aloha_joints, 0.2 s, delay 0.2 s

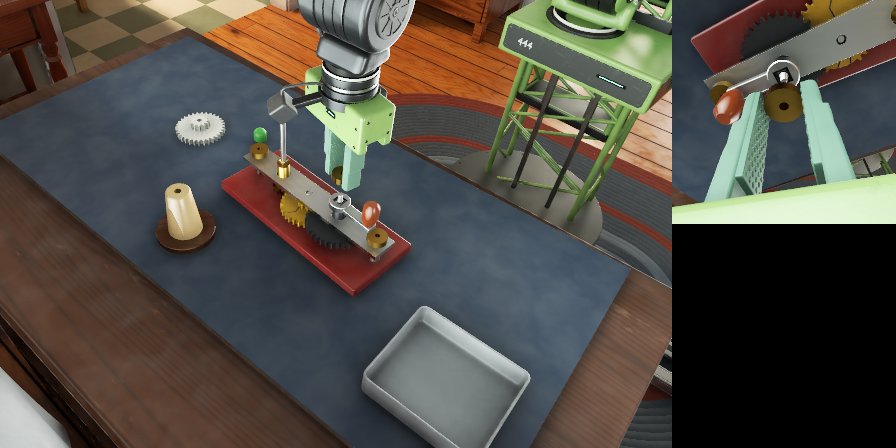R joints -4 41 93 0 46 -166, 905 61 130, 0 0 -100, -17 -99 0, 26. Torso joints 583. Camera 1302 413 606, -51 -46 -73, -71 71 5
[-0.073, 0.708, 1.629, -0.004, 0.806, -2.895, 0.25, 0.583]

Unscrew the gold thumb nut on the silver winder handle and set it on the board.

[-0.101, 0.660, 1.647, -0.003, 0.835, -2.764, 0.00, 0.582]
